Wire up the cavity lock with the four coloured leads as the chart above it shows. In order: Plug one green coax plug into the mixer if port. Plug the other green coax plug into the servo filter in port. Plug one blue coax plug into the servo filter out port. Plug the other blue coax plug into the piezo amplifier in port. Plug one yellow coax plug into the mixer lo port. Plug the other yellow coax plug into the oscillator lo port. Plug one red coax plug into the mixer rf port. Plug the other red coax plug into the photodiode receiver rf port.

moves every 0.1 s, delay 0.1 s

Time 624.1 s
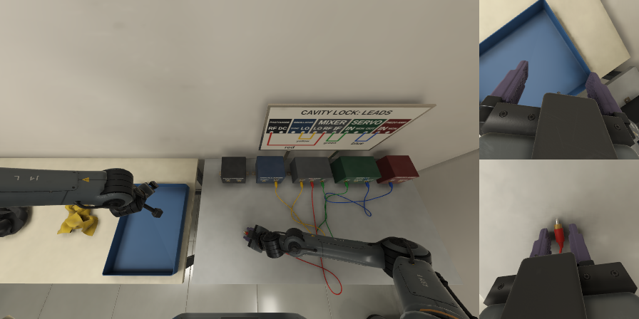C565 R505719253460590519543500590031e608631235 L398666290467588533571500571094e377543261 E500564

hold
hold
hold
R499495501
R498485503500501500500
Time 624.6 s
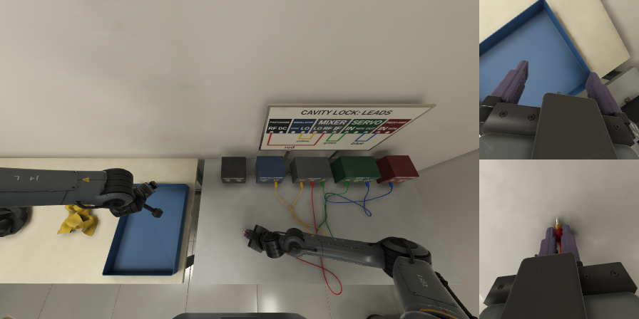C565 R505719253460590519543500590012e608631235 L398666290467588533571500571094e377543261 E500564

R497477507500505500500
R495474512500511500500
R491475517500516500500
R488479521500517500500
R486485525500517500500
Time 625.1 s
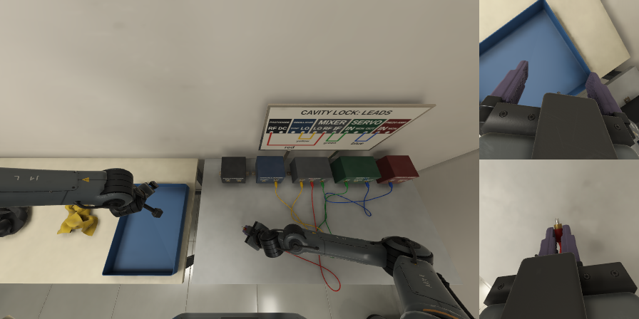C565 R503708258463590525556500583012e608631235 L398666290467588533571500571094e377544261 E500564

R485491527500518500500
R484495528500518500500e473515505
R484497528500517500500
R484497529500517500500
R484498528500518499500
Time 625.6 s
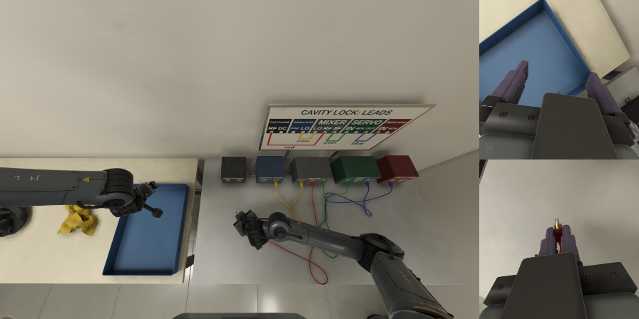C565 R494703273473590535580500560012e595639237 L398666290466588533571500571094e377543261 E500564

R484497528500518499500
R484497528501517500500
R486498528501517500500
R486499528500517500500
R486501528500517500500
